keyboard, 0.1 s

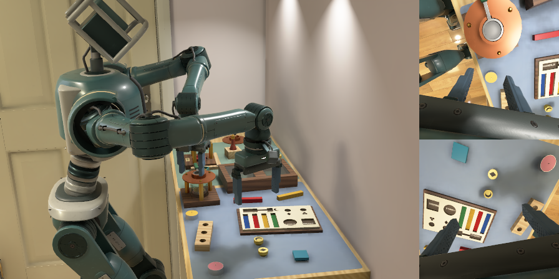R 105 587 1240, -1 100 1, -84 0 -54, 110. L -71 603 1447, 1 100 4, 92 1 -38, 53. Base. Camera 1594, -1 33 94, 100 3 0

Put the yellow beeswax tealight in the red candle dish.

L> a1 f12 s15
